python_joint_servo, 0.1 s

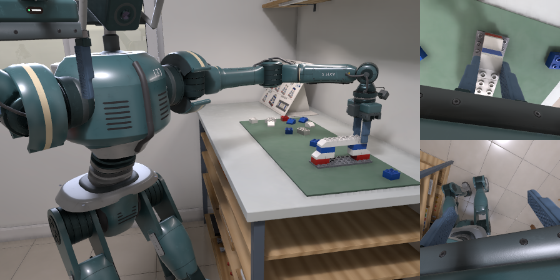R joints -7 129 42 111 -42 100 -137, 315 -273 1193, 0 0 -100, 0 -100 0, 110. L joints 86 78 -84 61 -92 91 37, 417 637 926, 0 1 -100, 82 -58 0, 31. Torso joints 357. Base. Camera 778 -429 1266, -67 68 -31, 72 69 -4
right.servo_j([-0.121, 2.254, 0.727, 1.931, -0.728, 1.744, -2.398])
right.gripper.move(0.110)
left.servo_j([1.498, 1.357, -1.464, 1.059, -1.607, 1.589, 0.654])
left.gripper.move(0.031)
torso.move(0.357)
base.move(0.000, 0.000, 0.000)

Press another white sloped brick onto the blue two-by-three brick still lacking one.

right.servo_j([-0.122, 2.255, 0.727, 1.929, -0.727, 1.745, -2.399])
left.servo_j([1.497, 1.351, -1.466, 1.052, -1.608, 1.590, 0.653])
left.gripper.move(0.000)
